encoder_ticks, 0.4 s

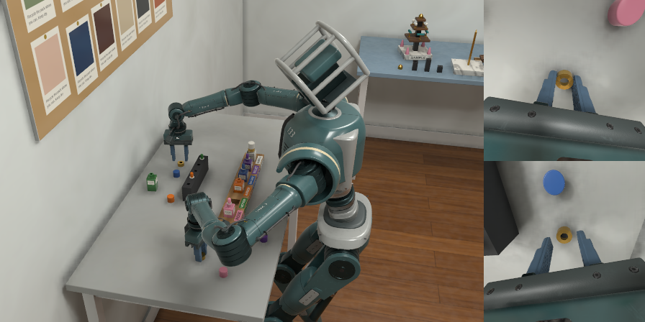R joints 84 27 -99 49 -86 77 -78, 610 -262 38, -1 0 -100, 99 17 -1, 41. L joints 71 62 -92 118 -107 78 49, 371 251 15, -1 -1 -100, 17 98 -1, 26. Torso joints 392. Base. Camera -51 1496 1208, 19 -82 -54, -98 -22 0
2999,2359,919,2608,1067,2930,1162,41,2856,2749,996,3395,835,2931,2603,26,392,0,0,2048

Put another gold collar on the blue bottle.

2987,2357,918,2604,1063,2916,1161,41,2856,2748,996,3395,835,2931,2603,0,392,0,0,2048
